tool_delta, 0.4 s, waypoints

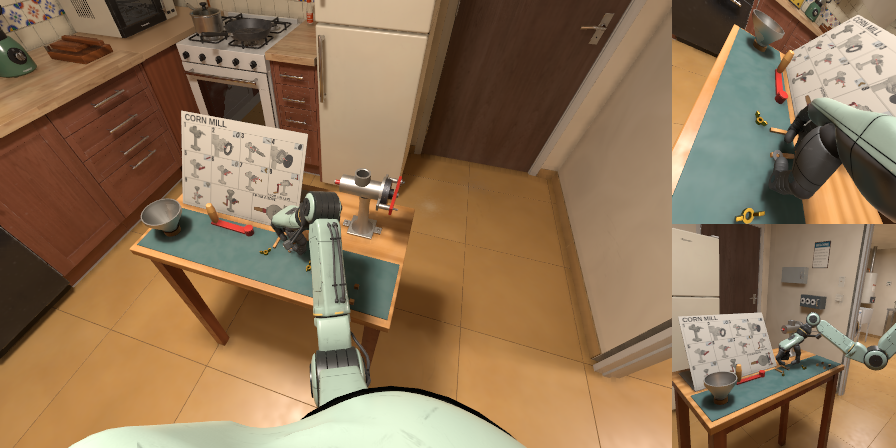R -133 714 545, 0 100 0, -71 0 70, 16, tips 23 32 129, 23 81 130, 8 53 90, -13 49 80. Base. Head 31 49. Camera 739, 0 75 66, 100 0 0

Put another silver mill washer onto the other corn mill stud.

R499500518501500500501t500500500i500500500m499500500r500500498 B500500500 E499500
